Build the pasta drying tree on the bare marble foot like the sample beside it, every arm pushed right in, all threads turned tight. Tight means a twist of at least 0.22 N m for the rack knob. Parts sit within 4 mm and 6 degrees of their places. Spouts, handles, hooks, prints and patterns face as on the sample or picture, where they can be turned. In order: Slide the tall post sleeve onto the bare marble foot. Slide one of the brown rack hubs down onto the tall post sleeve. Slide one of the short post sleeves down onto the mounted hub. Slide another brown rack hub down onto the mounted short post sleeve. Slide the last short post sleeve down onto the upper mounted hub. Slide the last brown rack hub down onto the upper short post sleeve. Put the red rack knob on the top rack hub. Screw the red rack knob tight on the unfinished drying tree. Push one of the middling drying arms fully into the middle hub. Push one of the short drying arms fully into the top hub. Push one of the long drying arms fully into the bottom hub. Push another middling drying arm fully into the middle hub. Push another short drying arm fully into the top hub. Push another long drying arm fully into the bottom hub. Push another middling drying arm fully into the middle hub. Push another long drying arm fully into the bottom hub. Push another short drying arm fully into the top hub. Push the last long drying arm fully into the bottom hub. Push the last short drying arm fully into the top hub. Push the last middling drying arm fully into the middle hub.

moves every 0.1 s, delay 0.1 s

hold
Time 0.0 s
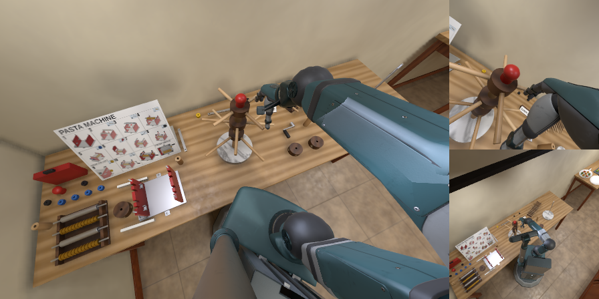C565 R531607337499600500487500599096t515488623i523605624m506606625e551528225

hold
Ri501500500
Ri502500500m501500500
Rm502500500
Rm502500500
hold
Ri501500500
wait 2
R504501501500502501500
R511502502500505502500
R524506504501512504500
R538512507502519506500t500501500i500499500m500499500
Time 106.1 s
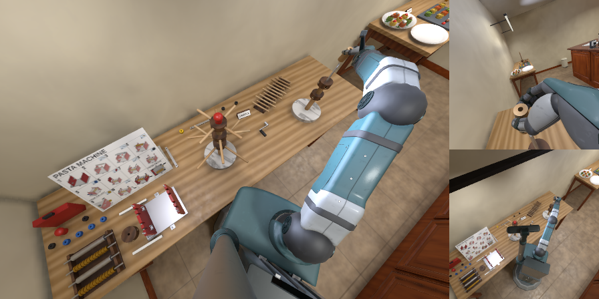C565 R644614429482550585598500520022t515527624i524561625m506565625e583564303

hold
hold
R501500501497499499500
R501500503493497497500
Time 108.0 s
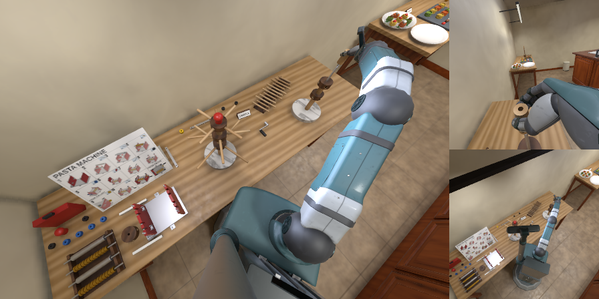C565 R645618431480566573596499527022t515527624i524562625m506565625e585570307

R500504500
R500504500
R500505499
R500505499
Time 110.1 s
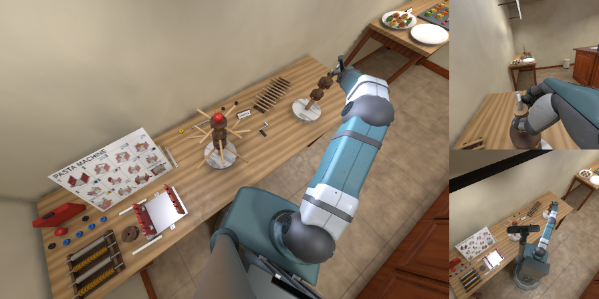C565 R644644431480566573596499528021t515527624i524562625m506565625e587580311

Rt500499500i500501500m500501500
Rt500497500i500503500m500503500
Rt500495500i500505500m500505500
Rt500490500i500514500m500511500
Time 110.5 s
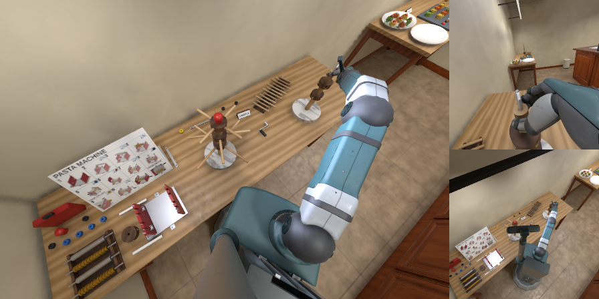C565 R644645431480566573596499528025t515525624i524563626m506566625e588580311

Rt500493500i500511500m500508500
Rt500496500
hold
Rt500501500
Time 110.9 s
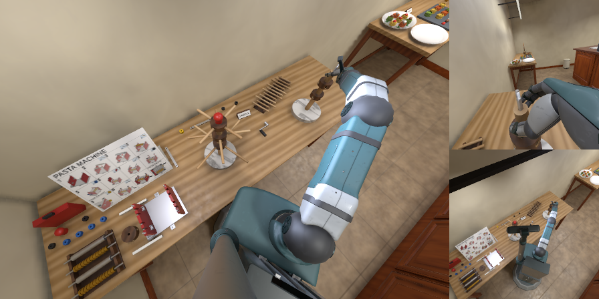C565 R644645431480566573596499528043t515518624i524575626m506576625e588580311

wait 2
R502496495
R503491489500501500500
R505482481500502500500
R507476474500503500500t500494500i500506500m500505500
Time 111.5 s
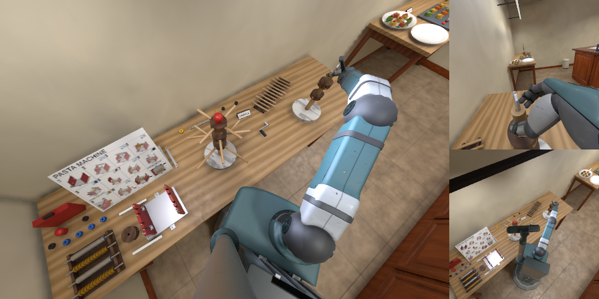C565 R645643428481566573596499527043t515519624i524576626m506576625e587577309

R508474472500503500500t500482500i500518500m500517500
R507477474500503500500t500477500i499521500m500522500
R505484482t500482500i499517500
R503491490499501500500
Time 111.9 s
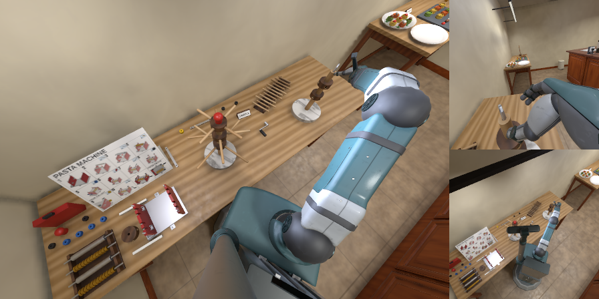C565 R648633417484565574597498523071t515504625i524590626m507590626e586564302

R501496496
hold
R500500500
hold
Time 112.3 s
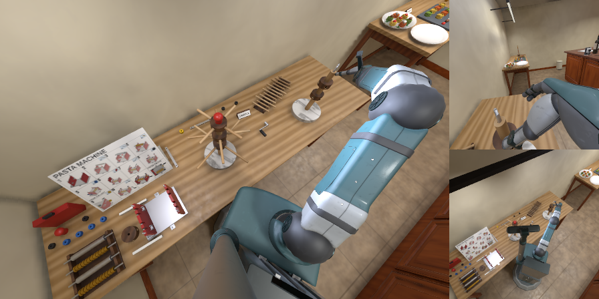C565 R649630414485566574598499522089t515495625i523599626m507598625e586561300

hold
B496500500
B490500501
B483500501
B476500502
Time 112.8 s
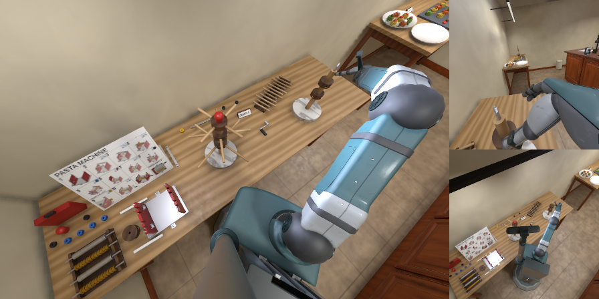C565 R649630414484566574598499522089t515495625i523599626m507598625e586561300

B469500502
B463500503
B457500504
B451500504
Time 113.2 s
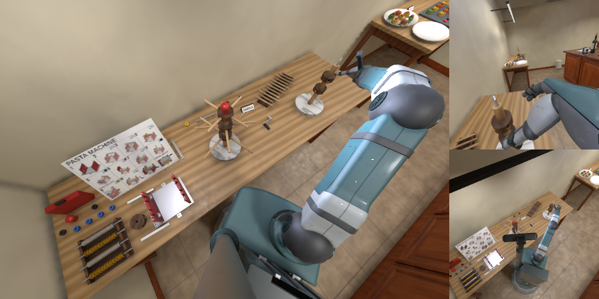C565 R649630414484566574598499522089t515495625i523599626m507598625e587561302

B447500504
B442500505
B438500505
B435500505
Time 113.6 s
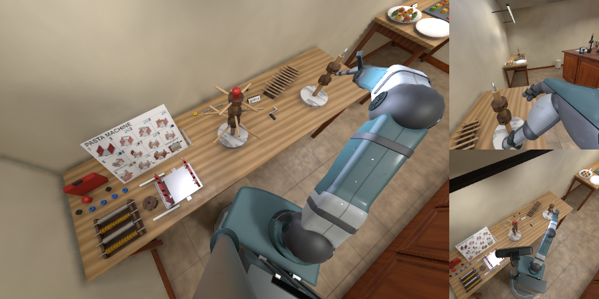C565 R649630414484566574598499522089t515495625i523599626m507598625e588561302

B432499505
B430499506
B430500504
B429500504
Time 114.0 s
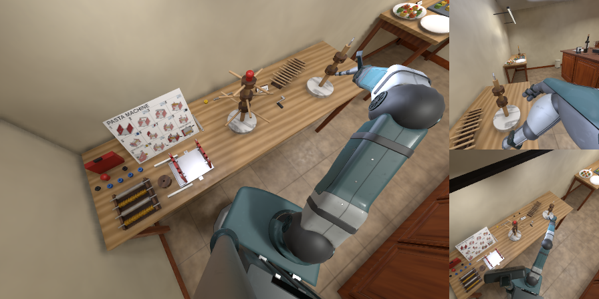C565 R649630414485566574598499522089t515495625i523599626m507598625e588561303

B429499506
B430499506
B431500503
B434500503
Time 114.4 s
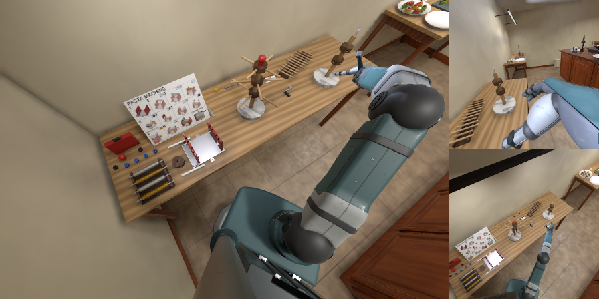C565 R649630414485566574598498522089t515495625i523599626m507598625e588561303

B437500505
B441500505
B445500504
B450500504
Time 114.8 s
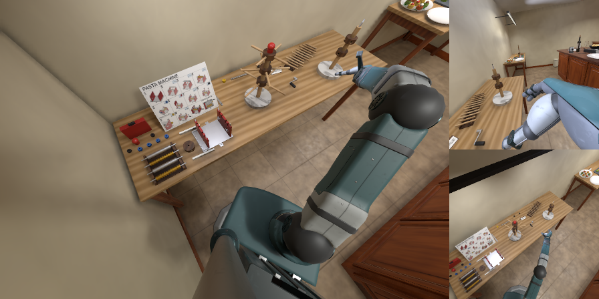C565 R649630414485566574598498522089t515495625i523599626m507598625e588561302

B455500504
B461500504
B467500503
B473500502
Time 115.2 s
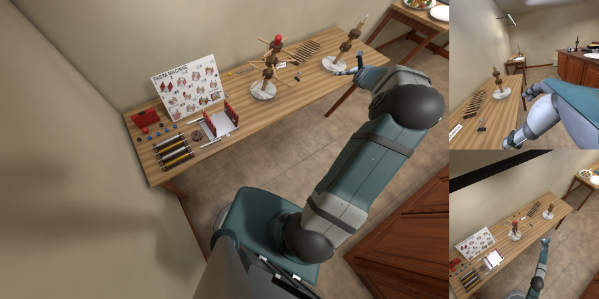C565 R649630414485566574598498522089t515495625i523599626m507598625e587561302

B480500501
B488500501
B495500500
hold
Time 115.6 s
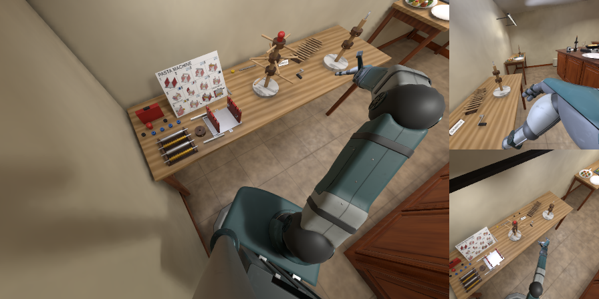C565 R649630414485566574598498522089t515495625i523599626m507598625e586561300

hold
hold
hold
hold
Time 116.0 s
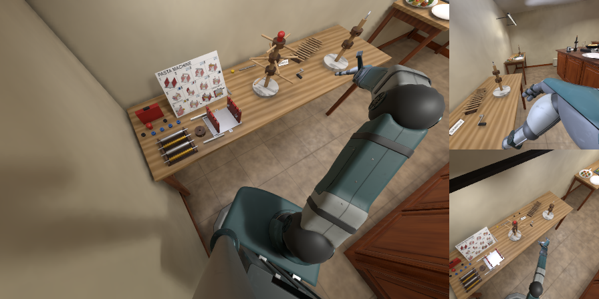C565 R649630414484566574598499522089t515495625i523599626m507598625e586561300

hold
R494501498499498499500
R485503495498496497500
R470507491496493495500
R457510488495490492500
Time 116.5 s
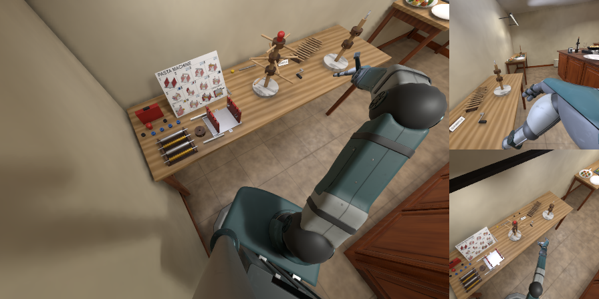C565 R646631413484567572597497524089t515495625i523599626m507598625e585560299

R449512488494487490500
R445514489493485489500
R444515490493485489500
R443516490493484489500
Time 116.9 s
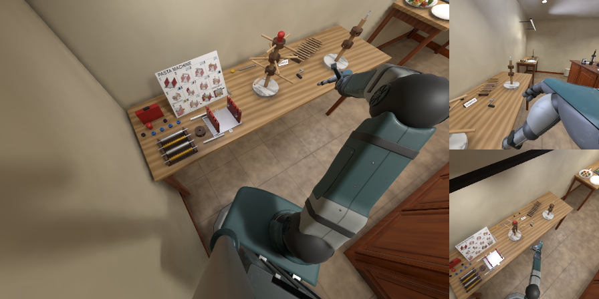C565 R625637408482576563589486543089t515495625i523599626m507598625e577552296

R443517490493483488500
R443517491494483488500
R443517492494483488500
R443517492494482488500
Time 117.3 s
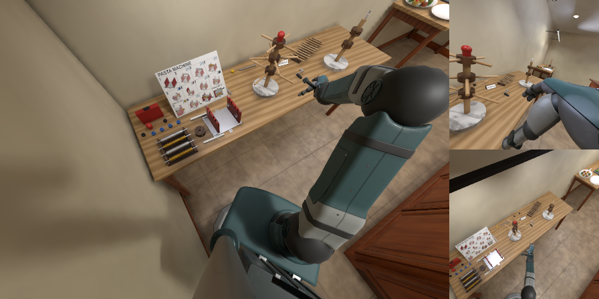C565 R601644403483585550572476565089t515495625i523599626m507598625e569548295

R442517491495482488500
R442517491496481488500
R442517490496481488500
R442516489497481488500
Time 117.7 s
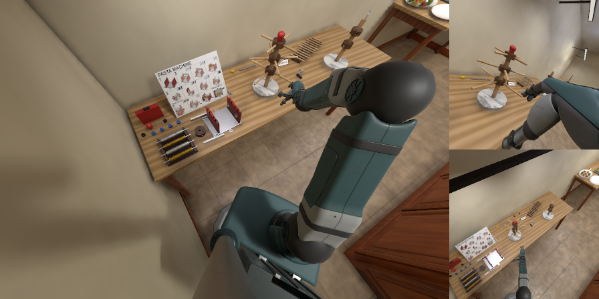C565 R573653398488592538542470585089t515495625i523599626m507598625e559547296

R442515487498480488500
R442515485498480488500
R442515484498480488500
R443515483499480488500
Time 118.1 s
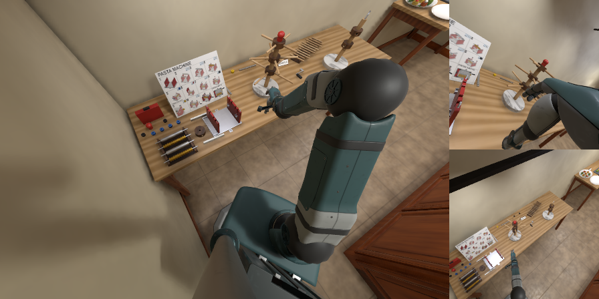C565 R552659392495594533513468594089t515495625i523599626m507598625e552547297

R443515482499480488500
R443515482500480489500
R442517483501479488500
R442517484501479488500
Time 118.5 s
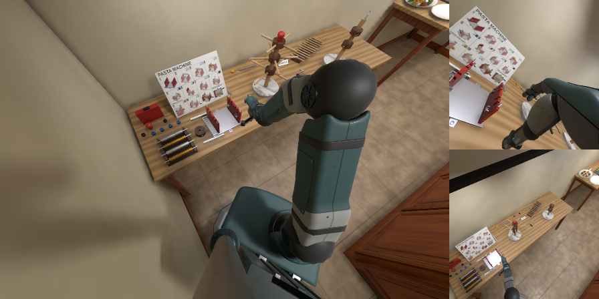C565 R528666385504595531478470593089t515495625i523599626m507598625e542548298

R443518486502479488500
R443520487503479488500
R443522489503478487500
R443523491503478487500
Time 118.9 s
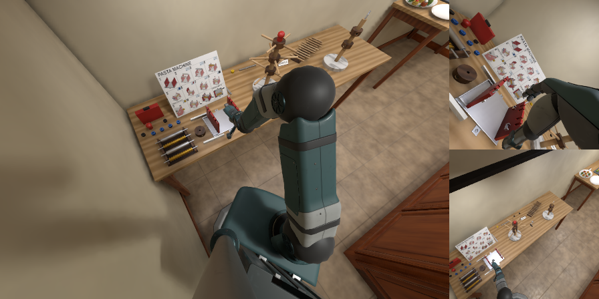C565 R504674379511592537444475579089t515495625i523599626m507598625e530553301

R444524493504479487500
R445526495505479488500
R446528498505480488500
R447529499505480488500
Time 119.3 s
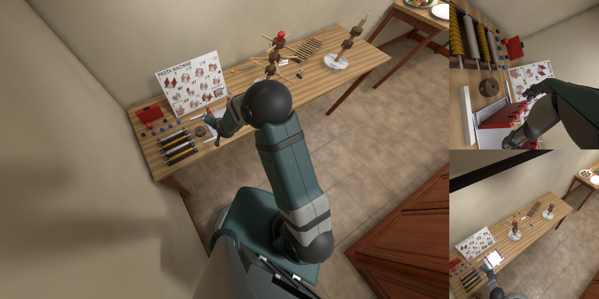C565 R481685377516587547418486555089t515495625i523599626m507598625e517563304

R454528501506482489500
R463526502505486491500
R476519501503491495500
R487512500502496498500
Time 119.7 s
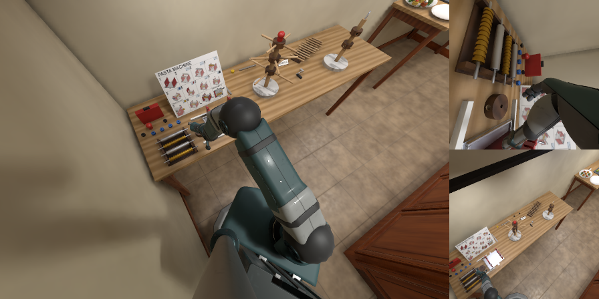C565 R461697379517580557405498531089t515495625i523599626m507598625e506577306

R495505500501498499500
hold
hold
hold
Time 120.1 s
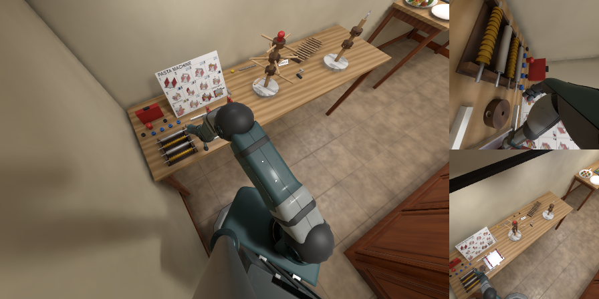C565 R458700379517579560404500527089t515495625i523599626m507598625e503580307

hold
R499508501
R497516503
R497523507
R498528509500501501500
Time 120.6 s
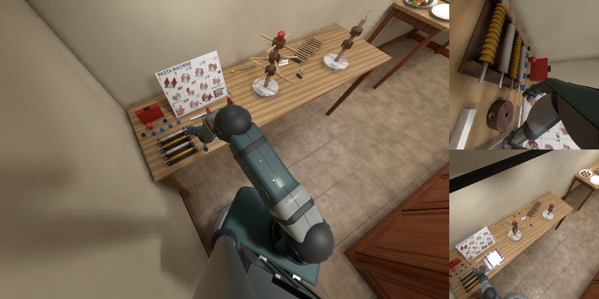C565 R457705380517579559404500527089t515495625i523599626m507598625e503583308

R499529511500502501500
R501527513
R501519511500501500500
R501511507500501500500
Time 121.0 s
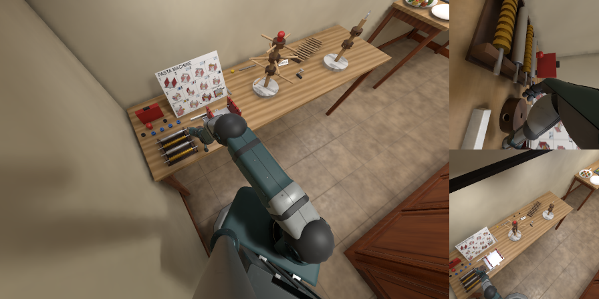C565 R457717385518579559404500529089t515495625i523599626m507598625e502596311

R501505503
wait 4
R499499500
hold
hold
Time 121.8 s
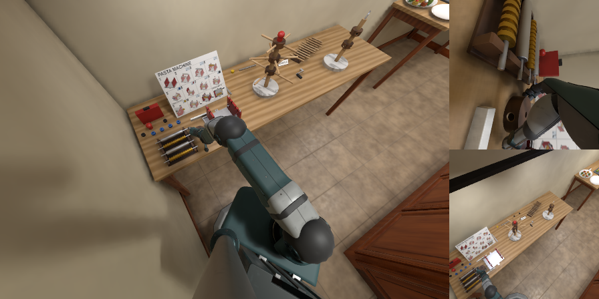C565 R457719387518579559404500529089t515495625i523599626m507598625e502600312

hold
Rt500505500i500497500m500495500
R501499499
Ri500497500
Rt500504500i500497500m500495500
R500500500t500504500m500495500
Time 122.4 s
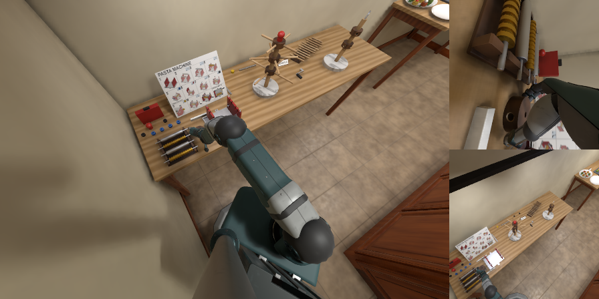C565 R457719387518579559404500529080t515500625i523595626m506594625e502600312

Rt500504500i500497500m500495500
Rt500504500i501497500m500495500
Rt500504500m500495500
Rt500504500i500497500m500495500
Rt500499500i500497500m500500499
Rm500501500
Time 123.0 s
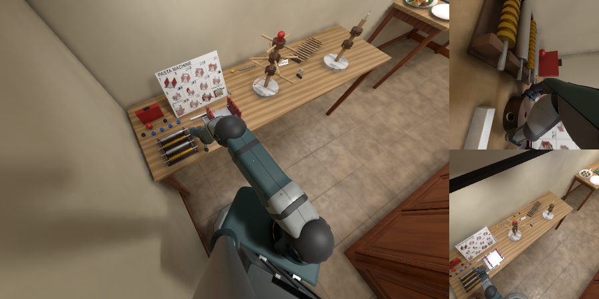C565 R457719387518579559404500529069t515505625i524590626m506587626e502600312

Ri500497500
hold
Ri500497500
Ri500497500
hold
Rt500504500i500501500m500498500
Rt500511500i500498500m500495499
Rt501517500i499495500m500492499
R500499499i499493500
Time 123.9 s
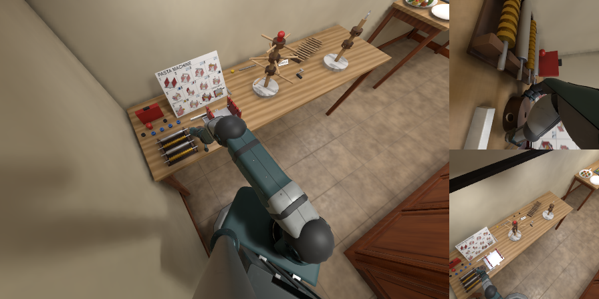C565 R457719387518579559404500529067t515506625i524587626m506587625e502600312

R502494496t500515499i499491499m500491499
R504487491500500501500
R510479480499501502500t500515499
R518472469498503503500
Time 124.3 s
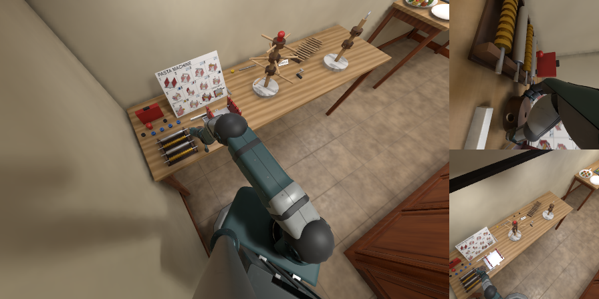C565 R458715383517579559405499530065t515506624i524586625m506586625e502596311

R526468464498504503500
R532468465498504503500
R539469470498506503500
R545470477498507502500
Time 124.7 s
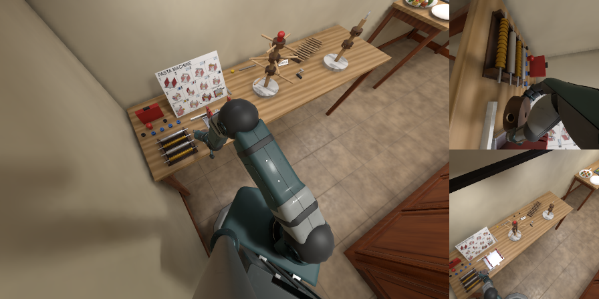C565 R472700367517582555407494536065t515506624i524585625m506585625e508573305

R550472488499508500500
R553475498499509500500
R555478508500510499500
R555480517500511498500
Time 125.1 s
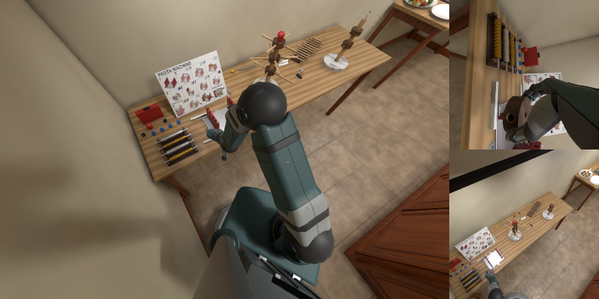C565 R491690363522582552412494547065t515506624i524585625m506585625e516562303

R554482523500511498500
R553483527500510497500
R552484530501510497500
R550484532501510498500
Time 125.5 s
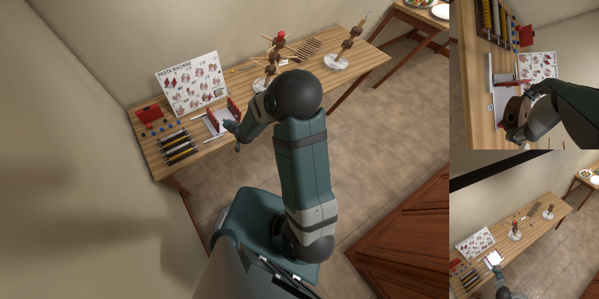C565 R514682373532581548420497560065t515506624i524585625m506585625e529556303

R550484532500510498500
R550483531500510498500
R550481530501510499500
R550480528501509499500
